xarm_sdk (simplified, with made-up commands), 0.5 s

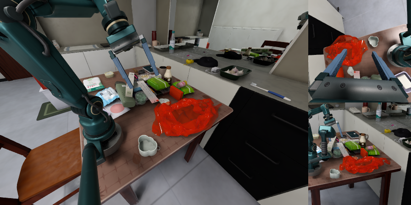R 178 -49 274, 21 -47 -86, -90 26 -36, 80. Camera 46 -327 419, 42 66 -62, 85 -53 0
arm.set_servo_cartesian([177.7, -49.3, 274.3, -157.4, -21.4, -114.6])
arm.set_gripper_position(850)

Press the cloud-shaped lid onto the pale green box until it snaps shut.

arm.set_servo_cartesian([201.1, -26.6, 256.9, -161.8, -18.5, -104.6])
